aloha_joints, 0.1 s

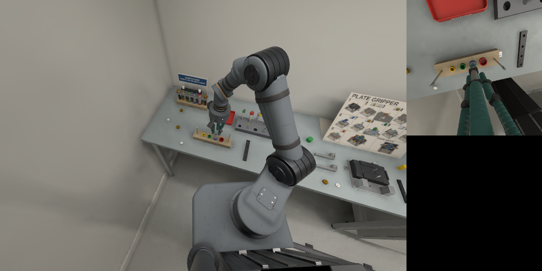R joints 43 -72 38 110 -9 36 10, 489 67 111, 1 0 -100, 17 -99 0, 25. Torso joints 855. Camera 9 166 825, 54 -2 -84, -5 -100 0
[0.759, -1.265, 0.668, 1.918, -0.166, 0.636, 0.174, 0.20, 0.855]

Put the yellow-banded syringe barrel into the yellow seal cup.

[0.780, -1.221, 0.638, 1.914, -0.176, 0.678, 0.096, 0.22, 0.855]
